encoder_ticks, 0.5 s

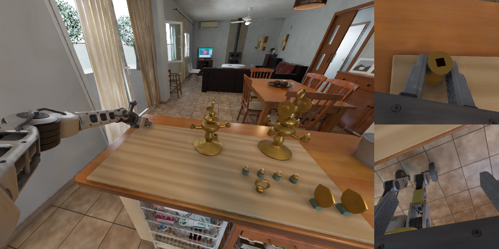R joints 121 72 -96 119 -70 105 -130, 340 -300 217, 0 0 -100, 0 -100 0, 110. L joints 83 57 -105 53 -61 20 -23, 661 493 37, 79 -5 -62, -6 -100 0, 26. Torso joints 472. Base. Head 20 31. Camera 124 31 429, 80 30 -52, 35 -94 0
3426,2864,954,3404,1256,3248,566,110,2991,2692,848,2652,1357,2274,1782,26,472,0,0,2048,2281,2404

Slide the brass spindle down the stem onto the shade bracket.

3426,2864,954,3404,1256,3248,566,110,3216,2730,652,2842,1106,2280,2139,16,473,0,0,2048,2280,2404
